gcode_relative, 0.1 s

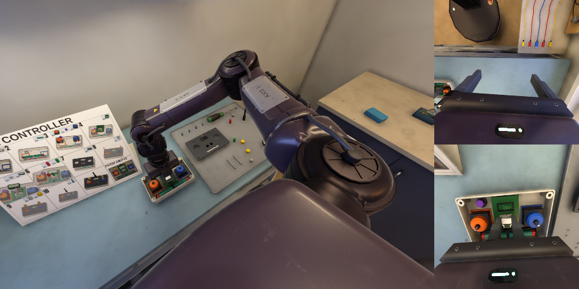R 471 -148 32, 0 0 -100, -18 -98 0, 21. L 337 280 232, 0 0 -100, 24 97 0, 110. Base. Head -46 52. Camera 105 -53 652, 43 -45 -78, -72 -70 0

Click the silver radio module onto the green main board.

T1 G91 G1 X0.3 Y0.0 Z1.8 A0.0 B0.0 C0.0 S0.0
T2 G91 G1 X0.3 Y0.0 Z-0.1
